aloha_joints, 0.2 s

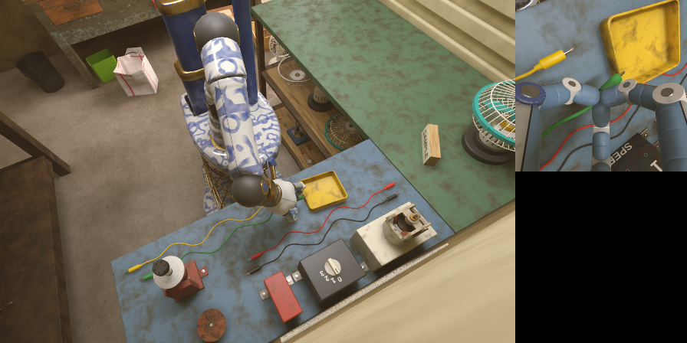R joints 1 17 -12 108 33 71 -66, 455 38 58, -6 49 -87, 80 54 25, 2, tips 0 -10 132, 7 3 131, -8 5 131. Torso joints 403. Base. Camera 713 -155 775, -47 18 -86, 45 89 -7
[0.023, 0.289, -0.215, 1.876, 0.580, 1.240, -1.158, 0.01, 0.000, -0.010, 0.132, 0.007, 0.003, 0.131, -0.008, 0.005, 0.131, 0.403, 0.000, 0.000, 0.000]

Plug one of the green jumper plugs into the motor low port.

[-0.048, 0.220, -0.225, 1.916, 0.544, 1.137, -0.935, 0.00, 0.000, -0.009, 0.131, 0.005, 0.003, 0.130, -0.006, 0.003, 0.130, 0.403, 0.000, 0.000, 0.000]
